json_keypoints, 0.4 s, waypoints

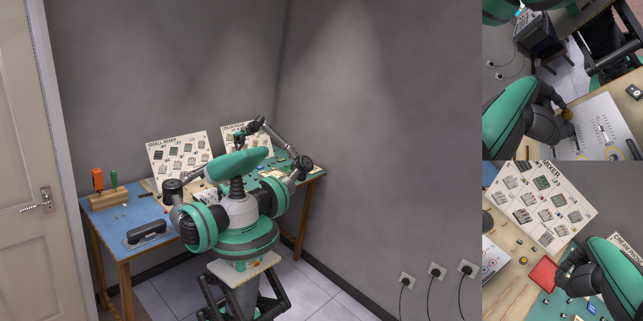R 470 -336 291, 2 1 -100, 98 17 2, 0, tips 15 41 124, 17 53 126, 7 44 68, -10 41 61, -21 41 55. L 354 -162 47, 1 0 -100, 99 13 1, 13, tips 14 -27 124, 15 -67 126, 6 -42 72, -10 -41 63, -22 -39 58. Base. Camera -785 764 1065, 66 -60 -45, -63 -77 8
{"right": {"points": [467.9, -336.4, 411.3, 460.6, -337.3, 291.1, 480.3, -333.8, 291.6], "thumb": [14.8, 41.4, 123.5], "index": [17.3, 52.9, 125.7], "middle": [6.6, 44.2, 68.4], "ring": [-9.8, 41.0, 60.6], "little": [-21.5, 40.5, 54.9]}, "left": {"points": [352.6, -161.4, 166.8, 370.3, -159.6, 47.0, 337.6, -163.9, 46.6], "thumb": [14.3, -26.7, 124.4], "index": [15.3, -67.2, 125.9], "middle": [6.0, -42.2, 72.1], "ring": [-10.0, -40.6, 63.1], "little": [-21.7, -39.5, 57.7]}, "base": [0.0, 0.0, 0.000]}

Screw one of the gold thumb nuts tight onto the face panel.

{"right": {"points": [467.7, -335.7, 412.0, 460.2, -336.8, 291.8, 480.2, -333.3, 292.2], "thumb": [14.9, 45.3, 122.3], "index": [17.7, 50.1, 124.8], "middle": [6.6, 44.3, 68.5], "ring": [-10.0, 40.8, 60.8], "little": [-21.1, 40.4, 55.1]}, "left": {"points": [353.8, -160.2, 167.8, 362.8, -145.6, 47.8, 346.6, -175.0, 47.7], "thumb": [14.5, -26.2, 124.5], "index": [15.2, -66.0, 125.9], "middle": [6.1, -43.3, 73.7], "ring": [-10.0, -40.6, 66.1], "little": [-21.5, -39.5, 58.9]}, "base": [0.0, 0.1, 0.000]}
